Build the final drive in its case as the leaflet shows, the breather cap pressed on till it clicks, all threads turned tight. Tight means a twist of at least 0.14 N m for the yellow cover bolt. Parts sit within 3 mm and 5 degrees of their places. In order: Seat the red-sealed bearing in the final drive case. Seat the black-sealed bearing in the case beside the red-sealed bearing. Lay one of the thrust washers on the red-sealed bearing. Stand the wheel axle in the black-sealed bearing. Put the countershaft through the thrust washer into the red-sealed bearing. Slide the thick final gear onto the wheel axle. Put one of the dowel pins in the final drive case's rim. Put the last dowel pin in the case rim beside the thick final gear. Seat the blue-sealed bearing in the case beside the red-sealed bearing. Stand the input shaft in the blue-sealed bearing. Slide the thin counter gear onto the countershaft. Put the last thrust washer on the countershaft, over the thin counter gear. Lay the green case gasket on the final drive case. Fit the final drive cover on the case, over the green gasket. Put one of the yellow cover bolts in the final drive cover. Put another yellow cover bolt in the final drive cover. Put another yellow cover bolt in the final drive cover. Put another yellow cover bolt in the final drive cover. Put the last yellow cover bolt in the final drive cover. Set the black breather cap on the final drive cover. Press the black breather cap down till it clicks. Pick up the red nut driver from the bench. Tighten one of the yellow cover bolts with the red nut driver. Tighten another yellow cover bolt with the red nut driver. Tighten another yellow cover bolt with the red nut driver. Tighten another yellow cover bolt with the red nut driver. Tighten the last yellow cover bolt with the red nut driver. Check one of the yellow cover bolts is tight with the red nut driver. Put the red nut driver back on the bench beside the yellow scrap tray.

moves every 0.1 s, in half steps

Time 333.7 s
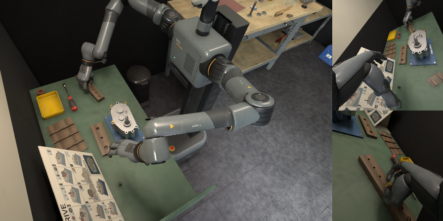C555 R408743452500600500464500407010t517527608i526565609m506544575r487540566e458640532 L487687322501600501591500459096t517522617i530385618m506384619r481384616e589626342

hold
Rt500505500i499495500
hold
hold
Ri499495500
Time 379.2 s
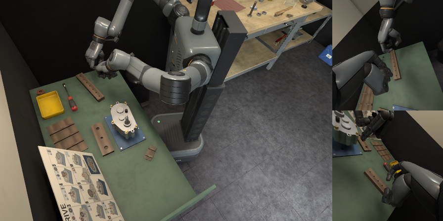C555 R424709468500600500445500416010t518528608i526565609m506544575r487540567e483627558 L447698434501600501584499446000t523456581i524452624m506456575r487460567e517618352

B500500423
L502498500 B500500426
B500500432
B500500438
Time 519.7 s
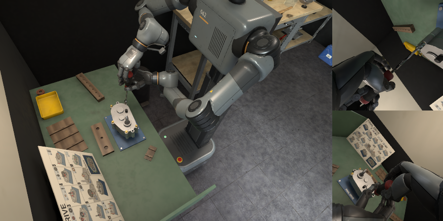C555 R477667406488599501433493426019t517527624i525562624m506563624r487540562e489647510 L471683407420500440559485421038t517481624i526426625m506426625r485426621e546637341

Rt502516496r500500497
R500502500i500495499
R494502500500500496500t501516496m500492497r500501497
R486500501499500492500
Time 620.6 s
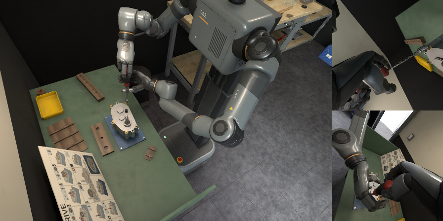C555 R475664410493599493500493400022t516527624i525565625m506566624r486543556e508667504 L470682407404510472527493404052t517488624i527420625m506419625r484419621e567643329

R489496491504500494500
R487494489504500494500 L502500500498500502500
R487494489504500494500t502516496 L506500498496502504500
R489494489504500494500 L510502499492502505500
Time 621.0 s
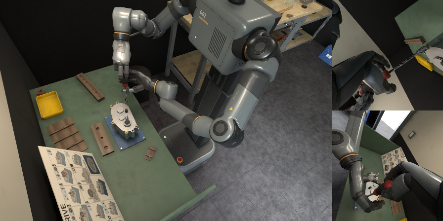C555 R472663408497600497500497400022t516527624i525565625m506566624r486543556e504666500 L470683407404508473527492404052t517488624i527420625m506419625r484419621e567643328

R489496491506500494500 L510502501489500507500
R490498493 L510500501489500507500
R492498495502500498500 L510502501492500505500
R496498498 L508502501494500506500
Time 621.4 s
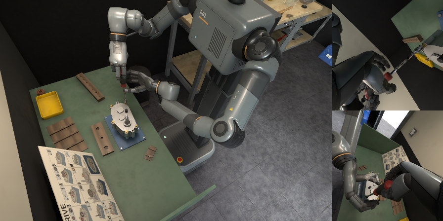C555 R470663407500600500500500400022t516527624i525565625m506566624r486543556e500664497 L473683407404501473527486405052t517488624i527420625m506419625r484419621e568644328

L504500500
hold
R500500500
hold
R500500500500498500500
R500500500500492500500
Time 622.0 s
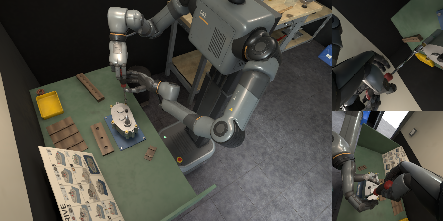C555 R470663406500600500501500400022t516527624i525565625m506566624r486543556e500664497 L473683407404500473527485405052t517488624i527420625m506419625r484419621e568644329

R500498500500484500500
R500498500500480500500
R500500500500478500500
R500500500500476500500
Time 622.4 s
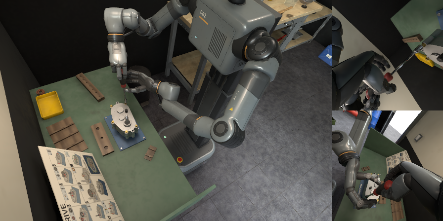C555 R470663406500600500515500401022t516527624i525565625m506566624r486543556e498663496 L473683407404500473527486405052t517488624i527420625m506419625r484419621e568644329

R500500502500474500500
R502500502500476502500e493498491
R500498500498480502500
R500498500498482500500
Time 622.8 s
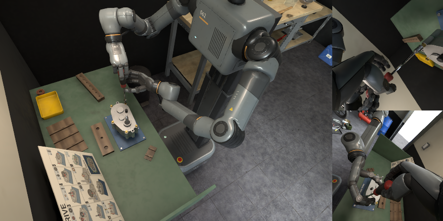C555 R470663407499600499532499405022t516527624i525565625m506566624r486543556e496662495 L473683407404500473527486405052t517488624i527420625m506419625r484419621e568644328

R500500500500488500500
R500500500
hold
R502498500500500500500
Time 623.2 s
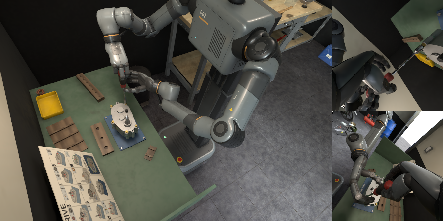C555 R470663407499600499537499407022t516527624i525565625m506566624r486543556e495662494 L473683407404500473527486405052t517488624i527420625m506419625r484419621e568644328

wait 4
R500500500
hold
R500502500
hold
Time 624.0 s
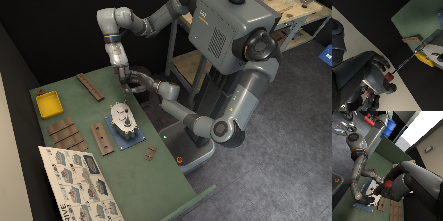C555 R470664407499600499537499407022t516527624i525565625m506566624r486543556e495662494 L473683407404500473527486405052t517488624i527420625m506419625r484419621e568644328

hold
R502500500
R502502500
hold
hold
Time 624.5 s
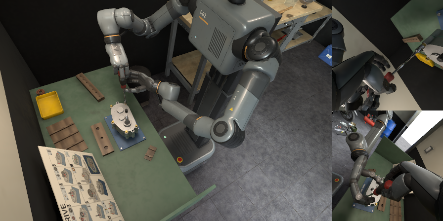C555 R471664407499600499537499407020t517528623i525564625m506566624r486543556e496662495 L473683407404500473527486405052t517488624i527420625m506419625r484419621e568644328

Rt502515496i500493498m500492498
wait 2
R500500500500510498500m500491497
R498502500500522498500
R500502500500526500500
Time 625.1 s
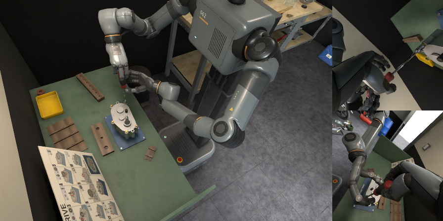C555 R470664406500600499529499404022t517528624i525565625m506566625r486543556e497662495 L473683407404500473527486405052t517488624i527420625m506419625r484419621e568644328

R502502500500526500500
R502502500500526500500
R500502500500524500500
R500502500500514500500
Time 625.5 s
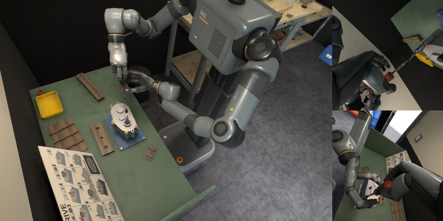C555 R470664407499600499511499401022t517527624i525565625m506566625r486543556e499664497 L473683407404500473527486405052t517488624i527420625m506419625r484419621e568644328

hold
hold
hold
R500504500500492500500
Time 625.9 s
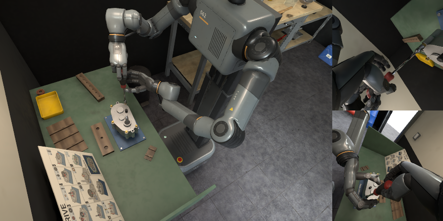C555 R471664407499600499510499400022t517527624i525565625m506566625r486543556e500664497 L473683407404500473527486405052t517488624i527420625m506419625r484419621e568644328

R498504500500482500500
R498504500500478500500
R498504500500478500500t501514496i500492498m500492497
R498506500500478500500t500509498i500495499m500494498r500500501
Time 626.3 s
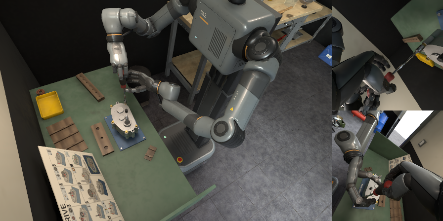C555 R471664406499600498525499403012t517533622i525560624m506564624r486543556e497663496 L473682407404500473527485405052t517488624i527420625m506419625r484419621e568644328

R500508500500478498500t501510497
R498508502502478498500t501511497i500495499m500493498
R498508502502478500500t501512496m500492497
R498508502500480500500
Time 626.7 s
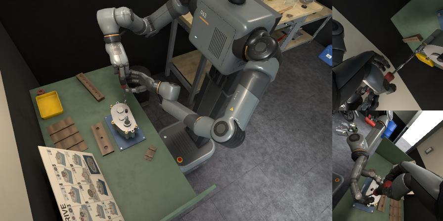C555 R471663407499600498540499408011t517534622i525560624m506563624r486543557e495661495 L473682407404500472527486405052t517488624i527420625m506419625r484419621e568644328

R498508502500480500500
hold
R498510500502496498500
hold
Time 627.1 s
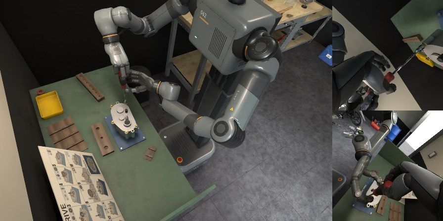C555 R471663407500600498546498411012t517533622i525560624m506564624r486543557e493660494 L473682407404500473527486405052t517488624i527420625m506419625r484419621e568644329

hold
Rt501509498i500496499m500494498
Rt500503499i500498499m500498499
Rt501500500i500500499m500501500
Rt500499500i500501500m500502500
Rt500498500i500501500m500503500
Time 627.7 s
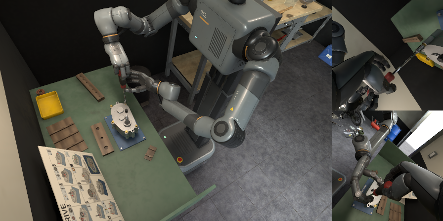C555 R471663407500600498546499411015t516532622i525562624m506565624r486543557e493660494 L473682407404500473527486405052t517488624i527420625m506419625r484419621e568644328

Rt500497500i500502500m500503500
Rt501495500i500504500m500505500
Rt501494501
Rt501494501i500504500m500501500
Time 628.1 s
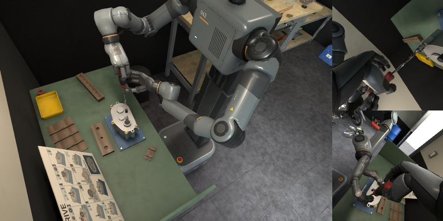C555 R471663407500600499546499411021t517530622i525566624m506570624r486543557e493660494 L473682407404500473527486405052t517488624i527420625m506419625r484419621e568644328

Rt501494501i500501500
R498510500t500494501
R498512500t500495502
R498516500
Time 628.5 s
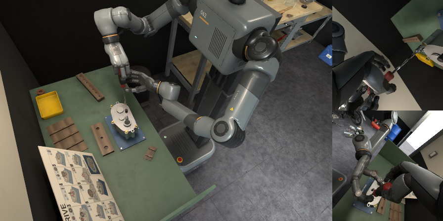C555 R471663407500600499546499411024t517527622i525566624m506569624r486543557e493660494 L473682407404500473527485405052t517488624i527420625m506419625r484419621e568644328

R498520500
R498526498502498498500
R496528498
R496532498t500492503i500500501m500498501r500497510
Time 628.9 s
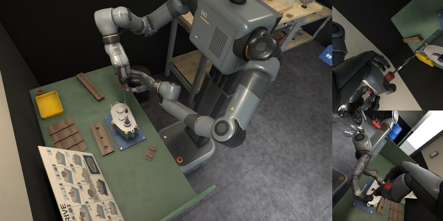C555 R471664407499600500547500412023t516528622i525566624m506569624r486543557e493659494 L473682408404499473527485405052t517488624i527420625m506419625r484419621e568644329

Rt500494502i500498501m500496501
Ri500497501
Ri500495500m500494500
Rt501499501i500499499m500499499
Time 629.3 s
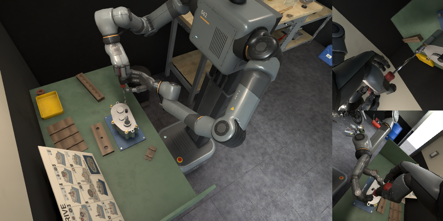C555 R471664407498600500547501412020t516527622i525563625m506563625r487540567e493659494 L473682408404499473527485405052t517488624i527420625m506419625r484419621e568644329

Rt502504500i500498498m500498498r500500498
Rt502509499i500496498m500497497r500500497
Rt502510499i500495499m500494498
Rm500494498r500500497
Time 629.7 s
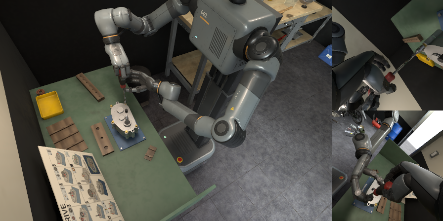C555 R471664407498600500547501412016t516531621i525563624m506564624r487540564e493659494 L473682408404499473527485405052t517488624i527420625m506419625r484419621e568644329

Rr500500497
Rt502509499i499494499m500493498
Ri499493498r500500497
hold
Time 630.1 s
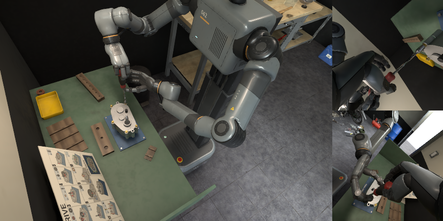C555 R471664407498600500547500412016t515531621i525562624m506564624r487540560e493659494 L473682408404499473527485405052t517488624i527420625m506419625r484419621e568644328

hold
R496528500r500501498
R496524500e512510499
R496518500
R496514498500500496500m500493497r500501498
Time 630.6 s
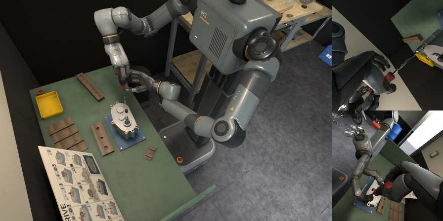C555 R471664407499600500547500412016t516531622i525562624m506564624r487541558e493660493 L473682407404500472527485405052t517488624i527420625m506419625r484419621e568644328

R498510500
R498508500
R498506500
R500504500
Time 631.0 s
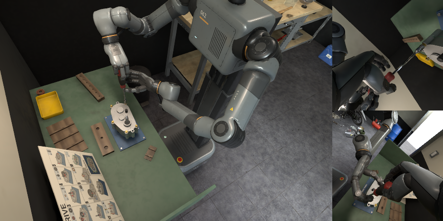C555 R470663406500600500547500412015t516531622i525561624m506564624r487542557e493660493 L473682407404500472527486405052t517488624i527420625m506419625r484419621e568644328

hold
hold
L496500500t500496500i500503500m500503500r500503500
L494502498t500494500i500505500m500505500r500505500
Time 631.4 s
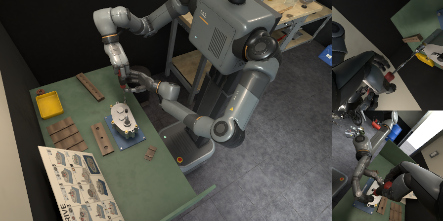C555 R471663406500600500547500412016t516530622i525561624m506563624r487542557e493660493 L472682407404500472527486405049t517486624i526421625m506420625r484421621e568644329

L492502497m500505500
L492500497t500498500i500501500m500501500r500503500
Lt500493499i500504499m500502499
Lt500499500i500502500m500501500
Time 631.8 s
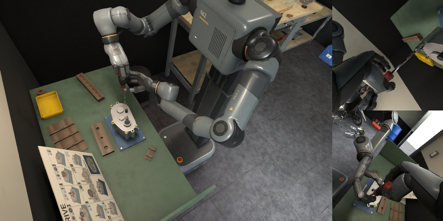C555 R470663406500600500547500412016t516530622i525561624m506563624r487542557e493660493 L471682407404500473527486405039t517480623i526425624m506424624r485424621e568644329

Lt500494499i500505499m500503499r501506500
Lt500498500i500503500m500504500r500504500
Lt500493500i499508500m500509500r501509500
Lt500491501i499510501m500511501r501509500
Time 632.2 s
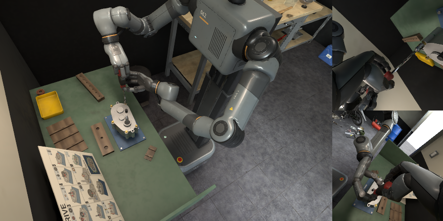C555 R470663407500600500547500412016t516530622i525561624m506563624r487542557e493660493 L471682407404500473527486405028t517475623i526431625m506430624r485431621e568644329

Rt500511497i500496499m500494498r500501500 Lt500499500i500501500m500501500r500504500
Lt500493499i500503499m500501500r500504500
Lt501488497i500506498m500501499
Lt501487497m500504499r500503500
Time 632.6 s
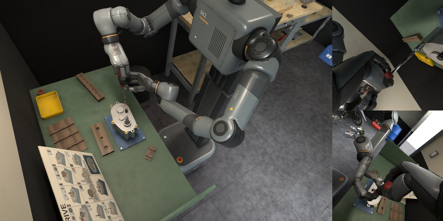C555 R470663407500600500547500412016t516530622i525561624m506564624r486543556e493660493 L471682407404500472527486405020t517471623i525435624m506434624r486436621e568644329

Li499507498r500502500
Lt501487496i499508498m500503499
Lr500502499
Lr500503499
Lt502485496i499509498
R498504500t502515496i500494498m500492498 Lr500502499
R498502500t503525490i499488496m500487495r500500501
Rt503522492i499490497m500489496 Lt502484495i499509497
R498502500t501507498i500497499m500496498r500499500
Rt500499500i500501500m500501500r500500499
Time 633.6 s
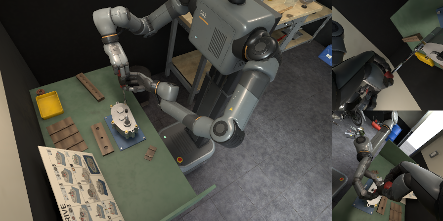C555 R470663406500600500547500412016t516530622i525561624m506564624r486542557e493660493 L471682407404500473527486405018t517470623i525435624m506436623r486437620e568644329

Rt500498500i500502500
Rt500498500i500503500m500503500
Rt500497500i500503500m500503500
R500500500t500494500i501509500m500508500r500499502
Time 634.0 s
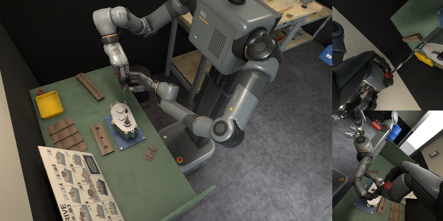C555 R470663406500600500547500412022t516527622i525564624m506567624r486543556e493660493 L471682407404500473527485405018t517470623i525435624m506436623r486437621e568644329

R500500500t500486501i501513500m500511500r500499505
Rt501485501r500497507
Rt501492501r500498507
Rt501499500r500499505
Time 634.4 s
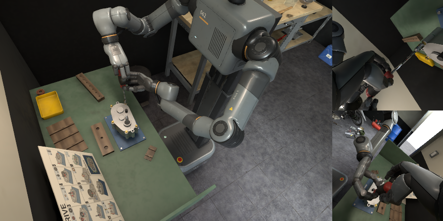C555 R470663406500600500547500412046t517514623i526576624m506577624r487540564e493660493 L471682407404500473527485405018t516470623i525435624m506435623r486436621e568644329

Rt500503500r500500503
hold
Rr500500501
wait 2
R500504500t500502500m500499500
R498510500t500506500i500498501m500497500r500500499
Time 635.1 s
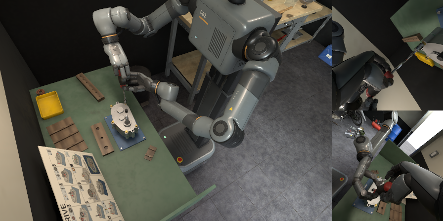C555 R470663406500600500547500412043t517517623i526577624m506577624r487540566e493660493 L471682407404500473527485405018t516470623i525435624m506435623r486436621e568644329

R498514500t500502500i500500501m500499500r500500501
R498514500t500499500
R498514500r500500501
R500514500
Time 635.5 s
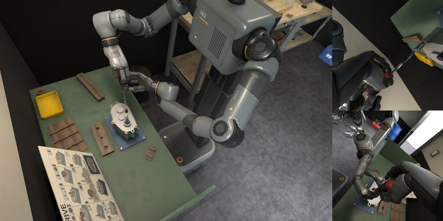C555 R470667406500600500547500412041t517518623i526576625m506576624r487540567e494660494 L471682407404500473527485405018t516470623i525435624m506435623r486436621e568644329

R500510500
R500506500
hold
hold
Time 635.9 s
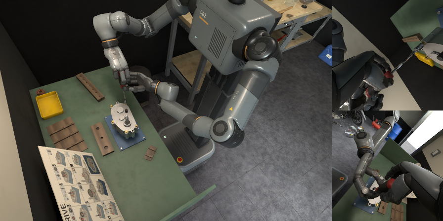C555 R470668406500600500547500412042t517518623i526576625m506576624r487540567e494661494 L471682407404500473527485405018t516470623i525435624m506436623r486436621e568644329

Lt503484495i499510497m500503499r500502500
hold
Rt500503500i500496499m500498500
Rt500508500i499491499m500492500
Rt500512500i499488499m500489500
Rt500511500i499489500m500489500
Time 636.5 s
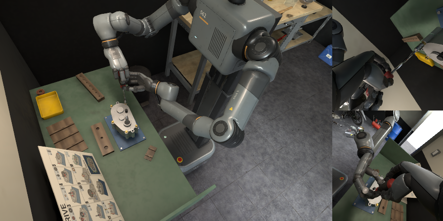C555 R470668406500600500547500412026t517525624i525567624m506567624r487540567e494661494 L471682407404500472527485405018t517470623i525435624m506436623r486436621e568644329

Rt500499500i500502500m500501500
Rt501503499i500502500m500501499r500500499
Rt501510497i500499499m500499498r500500497
Rt501514497i500495499m500495498
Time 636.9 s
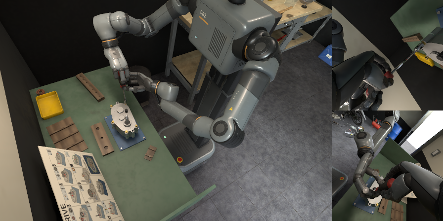C555 R470668406500600500547500412025t517526623i525568624m506567624r487540565e494661494 L471682407404500472527485405018t517470623i525435624m506436623r486437621e568644329

Rt501512497r500500497
Rt501514497i499493499m500493499r500500497
Rr500500497
Rm500493498r500500497 Lt503484495m500502500r500503499
Rr500500497
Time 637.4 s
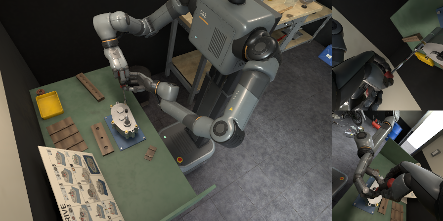C555 R470668406500600500547500412023t517526623i525566625m506566624r487540561e494661494 L471682407404500472527485405018t517470623i525435624m506436624r486437621e568644329

Rt501515496
Rr500501497
Lt502488497i499508498r500502499
Lt501496499i500503499m500501500r500501500
Rt502515496r500501499 Lt500501500i500499500m500499500r500499500
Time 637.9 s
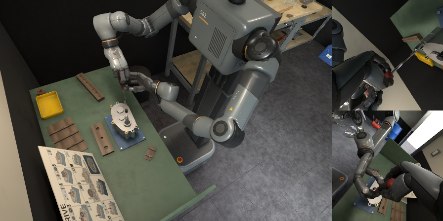C555 R470668406500600500547500412023t517527623i525566625m506566624r487541557e494661494 L471682407404500473527485405020t517472623i525435624m506436624r486437621e568644329

Lt500501500i500498500m500498500r500498500
Lt500501500i500498500m500497500r500497500
Lt500501500i500497500m500497500r500497500
Lt500506500i501494500m500494500r499493500
Lt500513500i501489500m500489500r499489500
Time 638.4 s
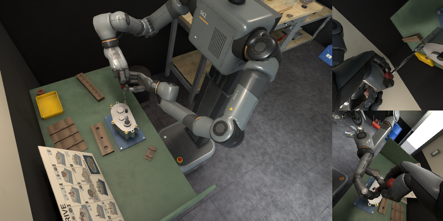C555 R470668406500600500547500412023t517527623i525566625m506566624r487542557e494661494 L471682407404500473527486405026t517474623i526431624m506432624r486433621e568644329

Lt500514500i501489500m500488500r499488500
Lt500509500r499491500
hold
hold
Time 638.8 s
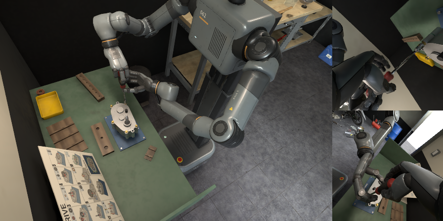C555 R470668406500600500547500412023t517527623i525566625m506566624r487542557e494661494 L471682407404500473527486405050t516487623i527420624m506420624r484420621e568644329

Lt500501500i500499500m500499500r500498500
L504504500
L506508502
R500500500 L508510503
L508508503
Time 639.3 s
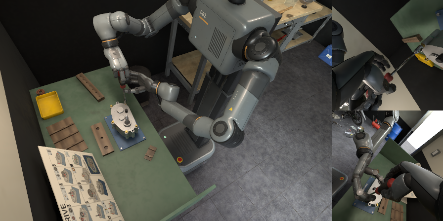C555 R470668406500600500547500412023t517527623i525566625m506566624r487542557e494661494 L472684407404500473527486405051t516488623i527420624m506419624r484419621e568644329

hold
L502502500
hold
hold
R502500500
